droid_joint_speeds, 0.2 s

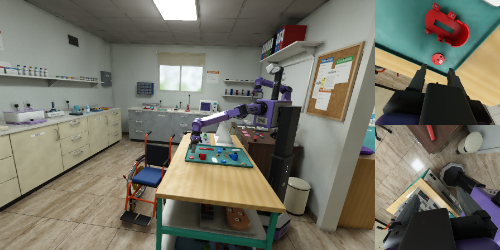R joints 156 52 64 112 90 128 -100, 361 -200 461, 0 0 -100, -94 -35 0, 94. L joints 84 109 69 61 -58 -71 -143, 186 822 75, 6 14 -99, -92 38 -1, 53. Torso joints 824. Base. Camera -731 1505 523, 81 -55 -22, -55 -83 5

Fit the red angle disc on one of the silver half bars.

[-0.01, -0.01, 0.00, -0.01, 0.00, -0.01, 0.00, 0.00, 0.12, -0.44, -0.50, -0.62, 0.59, -0.17, -0.23, 0.43, 0.000, 0.000, 0.000, 0.00]
